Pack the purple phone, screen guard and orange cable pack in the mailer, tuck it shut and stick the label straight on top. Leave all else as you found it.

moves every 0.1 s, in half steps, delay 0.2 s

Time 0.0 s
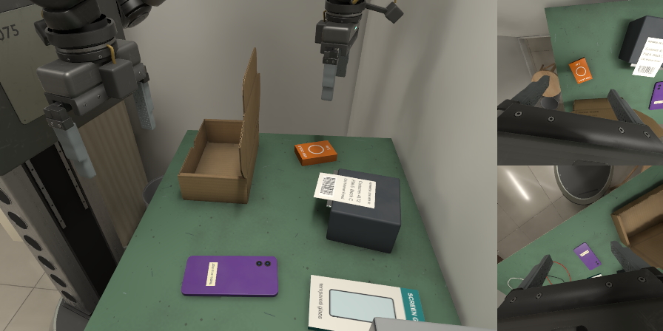C538 R451561342500600500542500591110e408458305 L538571408500600500458500409110e505489459

hold
B496500506
B487500520
L497498505 B475499538
R494496508 B465498553
B460498560
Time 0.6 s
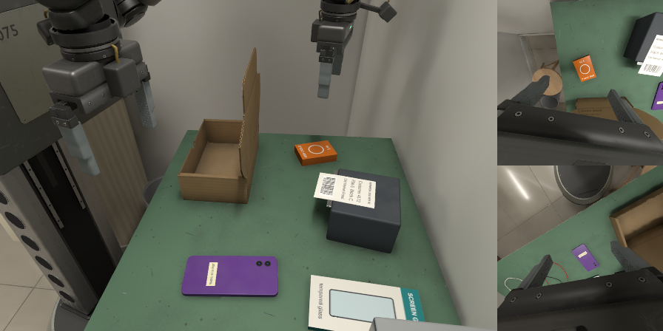C538 R451561345500600501538499592110e408458307 L536572414499600501461500408110e502489463

L493496506 B461498559
B465498553
B474499538
B486500519
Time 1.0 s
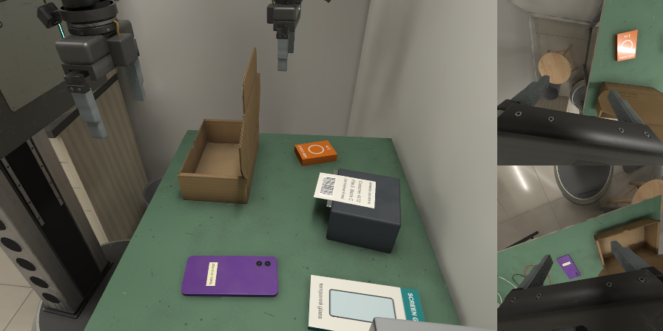C538 R444560367500600500521500598110e410458319 L515571450500600500479500402110e475489489

L507502494
L508504493
R505502496
hold
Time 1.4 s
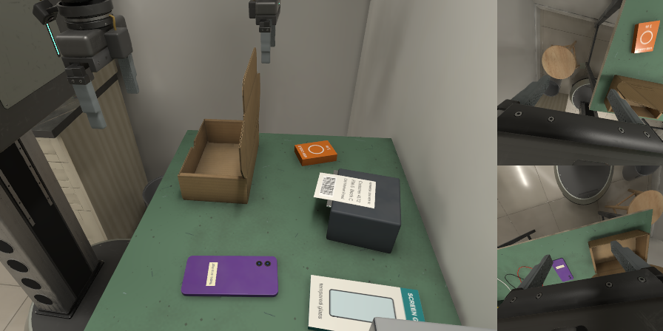C538 R441561371500600500516500599110e410458324 L508571458500600500484500401110e462489499

hold
R514512483500522500500e522522477 L514510477498514499500
R535528463500546500500e537538462 L537526449498530499500
R549540448500568500500 L555542425496550499500
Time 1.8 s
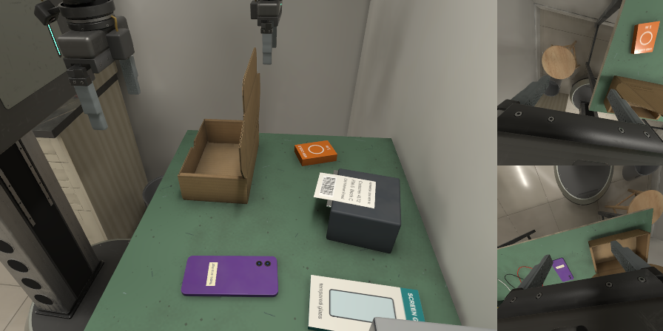C538 R442561371500600500517500599110e410458324 L508571457500600500483500401110e463489498

R551538445502578499488 L558548412496564499500
R545534453501584498500e532544459 L547548413493572496500e531548416
R540530459499586498500e532546459 L539544413492574494500e527552423
R539530462499586498500 L538540410490576493500e521552423
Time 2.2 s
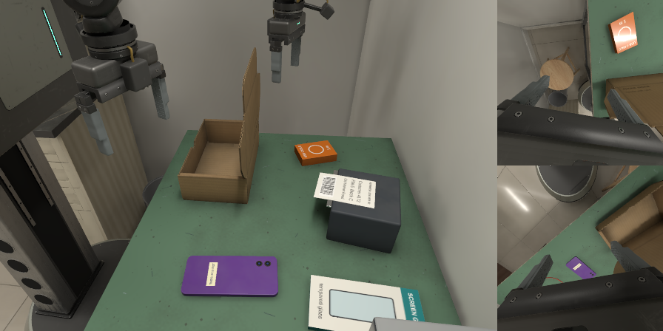C538 R451568361500600501561499580108e417465316 L519580442499600497449497414110e468494485

R543530462499584498500e526544467 L541540405491574490500e514550421
R543530462501584498500e527550465 L542542402490570488500e509552418
R539528463502584499500 L539542405490564488500e506560413
R537526464500584500500 L531542428493548490500
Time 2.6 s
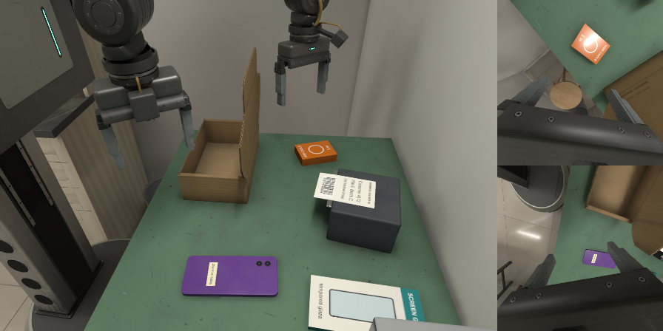C538 R459574354501600501595499532098e423474309 L526588424501599490413496451110e472504468

R538526466500584500500 L520540455496532493500
R538526468500586500500 L509526481496516495500
R538528466500586500500 L502512493
R539528463500584500500
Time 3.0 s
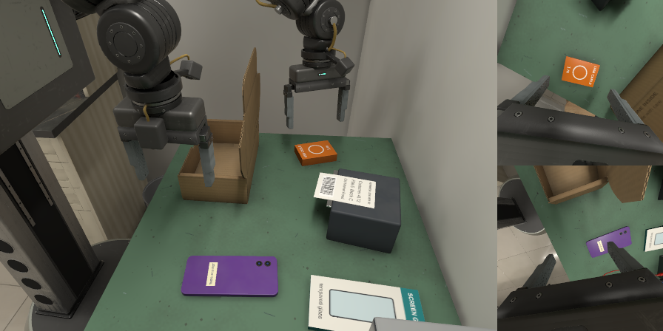C538 R467580346501600501596499473098e427483304 L532596411503599485402500480110e473515453

R539530463500584500500
R541532461500584500500e520550482
R542534458500584500500e520554482
R543538456500582500500
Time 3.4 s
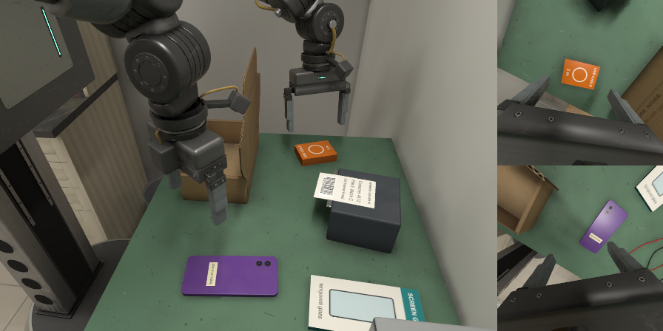C538 R475586339501600501564500423098e431490301 L532597411503599484402500481110e473516453

R541542457498578501500
R531542464498566501500
R520540475500548500500
R511526486499526498500
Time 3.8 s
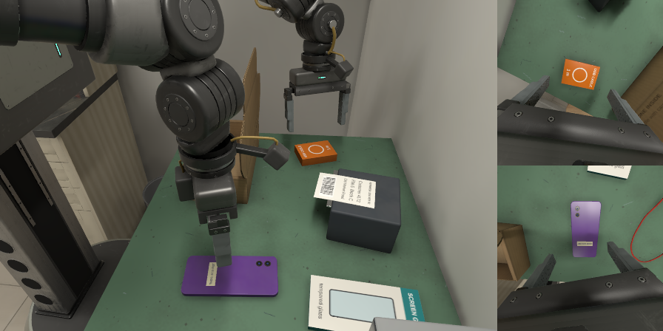C538 R484594330500600500513500401098e435501298 L532597411503599484402500481110e473516453

R503510495499510498500
hold
R499498502
hold
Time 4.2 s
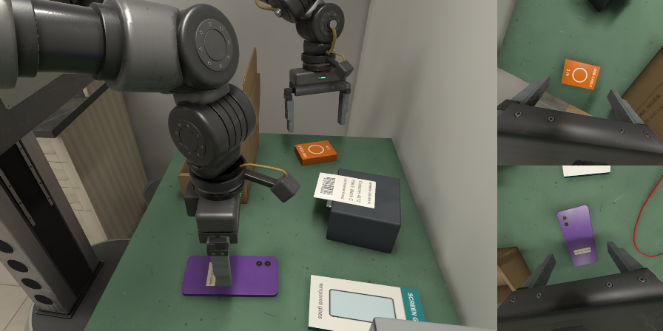C538 R485598327500600500496500400098e436506297 L532597411503599484402500481110e473516453

hold
R500526500
R500552500
R498568501
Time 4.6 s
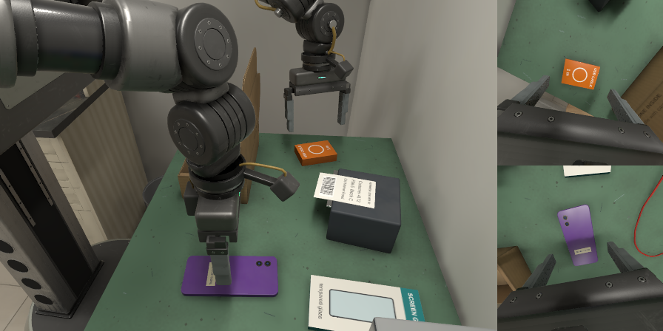C538 R486598328500600500496500400098e436506297 L532597411503599484402500481110e473516453

R500564500
R500552500
R498536501
R498518501
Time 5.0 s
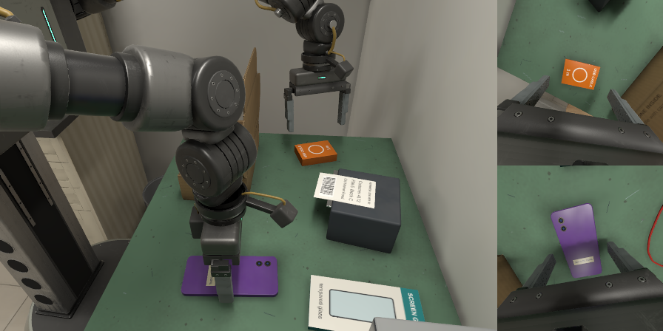C538 R486611328500600500496500400098e439513297 L532597411503599484402500481110e473516453

hold
R500500500
R500500500500500500462
hold
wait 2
